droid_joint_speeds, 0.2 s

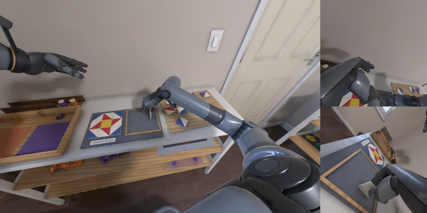R joints 28 51 -25 112 69 -67 -37, 590 -169 56, 28 -6 -96, 27 96 2, 3, tips 17 38 123, 24 58 125, 6 57 124, -13 40 64. L joints 52 45 -9 90 -102 78 -122, 608 78 338, -7 -81 -58, -99 -3 17, 96, tips 17 13 122, 29 -106 124, 6 -107 125, -18 -107 121. Torso joints 590. Camera 127 -33 530, 68 -29 -68, -39 -92 0

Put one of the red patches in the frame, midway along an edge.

[-0.13, -0.01, 0.14, 0.02, 0.14, 0.13, -0.09, 1.00, -0.003, -0.005, 0.004, 0.000, 0.000, 0.000, 0.000, 0.000, 0.000, 0.000, 0.000, -0.005, 0.00, 0.00, 0.00, 0.00, 0.00, 0.00, 0.00, 0.00, 0.000, 0.000, 0.000, 0.000, 0.000, 0.000, 0.000, 0.000, 0.000, 0.000, 0.000, 0.000, 0.000]
